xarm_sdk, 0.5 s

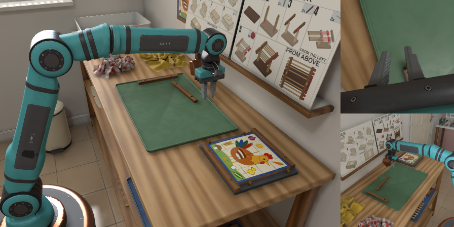R 801 -239 81, 0 -1 -100, -98 20 0, 26. Camera 69 -945 646, 51 67 -55, 80 -61 0
arm.set_servo_cartesian([801.0, -238.7, 80.9, 180.0, -0.3, -101.4])
arm.set_gripper_position(197)

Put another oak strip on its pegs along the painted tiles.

arm.set_servo_cartesian([821.1, -83.7, 72.0, 179.9, -0.3, -98.8])
